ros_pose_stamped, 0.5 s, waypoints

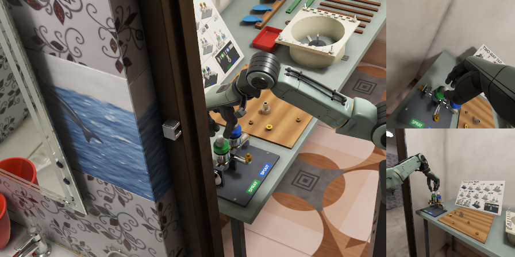R 118 514 178, 0 1 -100, 40 92 1, 18, tips 19 38 149, 31 75 150, 8 75 150, -13 48 80. Camera -1084 283 1347, 71 18 -68, 15 -98 -10
pose: {position: {x: 0.1183, y: 0.5144, z: 0.1781}, orientation: {x: 0.202, y: 0.979, z: 0.004, w: 0.001}}
gripper: {position: 0.0179}
thumb: {thumb_x: 0.0194, thumb_y: 0.0378, thumb_z: 0.1487}
index: {index_x: 0.0308, index_y: 0.0749, index_z: 0.1500}
middle: {middle_x: 0.0081, middle_y: 0.0746, middle_z: 0.1496}
ring: {ring_x: -0.0132, ring_y: 0.0481, ring_z: 0.0799}

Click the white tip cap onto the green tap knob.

pose: {position: {x: 0.1183, y: 0.5156, z: 0.1589}, orientation: {x: 0.202, y: 0.979, z: 0.002, w: 0.001}}
gripper: {position: 0.0189}
thumb: {thumb_x: 0.0190, thumb_y: 0.0370, thumb_z: 0.1491}
index: {index_x: 0.0310, index_y: 0.0754, index_z: 0.1500}
middle: {middle_x: 0.0081, middle_y: 0.0750, middle_z: 0.1497}
ring: {ring_x: -0.0132, ring_y: 0.0481, ring_z: 0.0801}
